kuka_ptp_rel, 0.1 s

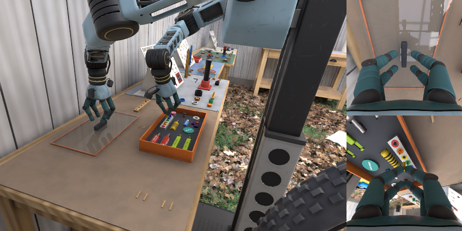R joints 65 10 -109 95 -108 88 -62, 294 -43 82, -16 -31 -94, 90 -44 0, 0, tips 19 -8 131, 19 8 132, -19 8 131, -19 -6 131. L joints 68 16 -104 59 -99 62 -129, 522 104 54, 0 0 -100, -100 -5 0, 26, tips 18 21 131, 19 -21 131, -19 -21 131, -19 21 131. Torso joints 801. Base. Camera 36 707 422, 28 -86 -42, -94 -34 8

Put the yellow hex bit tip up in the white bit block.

R: PTP_REL {A1 -0.24, A2 -0.02, A3 -0.31, A4 -0.16, A5 -0.53, A6 -0.48, A7 0.13}
R: GRIP(0.3)
